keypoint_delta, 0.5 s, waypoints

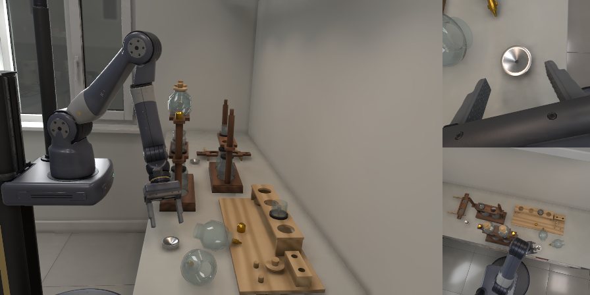R -139 517 936, 26 77 -58, -91 -1 -42, 76. Base. Camera 1399, 2 28 96, 100 -5 0

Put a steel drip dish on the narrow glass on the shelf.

R515536467500500497499499499 B500500500
